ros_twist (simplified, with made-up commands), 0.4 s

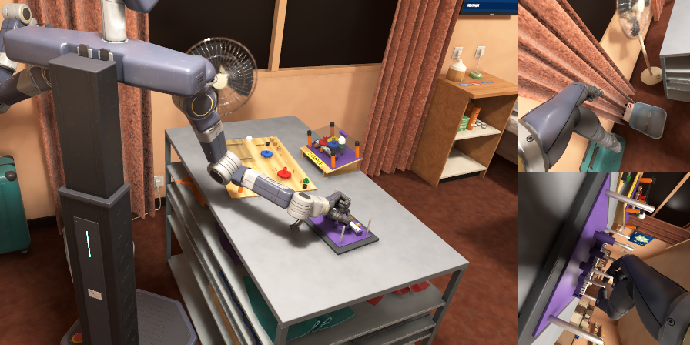R 230 -724 69, 16 -91 -38, 98 19 -2, 3, tips 18 33 107, 19 59 108, 6 45 64, -10 43 57, -22 42 52. L 368 495 325, 0 0 -100, -100 0 0, 96, tips 15 12 123, 21 -106 124, 4 -106 125, -13 -107 122, -28 -104 102. Base. Camera -1013 -669 924, 84 19 -52, 28 -96 10

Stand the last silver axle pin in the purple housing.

right_twist: {linear: {x: -0.001, y: 0.000, z: 0.071}, angular: {x: 0.00, y: 0.00, z: 0.00}}
right_gripper: {position: 0.003}
right_thumb: {thumb_x: 0.000, thumb_y: 0.000, thumb_z: 0.000}
right_index: {index_x: 0.000, index_y: 0.000, index_z: 0.000}
right_middle: {middle_x: 0.000, middle_y: -0.001, middle_z: 0.004}
right_ring: {ring_x: 0.000, ring_y: 0.000, ring_z: 0.003}
right_little: {little_x: 0.000, little_y: 0.000, little_z: 0.000}
left_twist: {linear: {x: 0.000, y: 0.000, z: 0.000}, angular: {x: 0.00, y: 0.00, z: 0.00}}
left_gripper: {position: 0.096}
left_thumb: {thumb_x: 0.000, thumb_y: 0.000, thumb_z: 0.000}
left_index: {index_x: 0.000, index_y: 0.000, index_z: 0.000}
left_middle: {middle_x: 0.000, middle_y: 0.000, middle_z: 0.000}
left_ring: {ring_x: 0.000, ring_y: 0.000, ring_z: 0.000}
left_little: {little_x: 0.000, little_y: 0.000, little_z: 0.000}
cmd_vel: {linear: {x: 0.000, y: 0.000}, angular: {z: 0.000}}
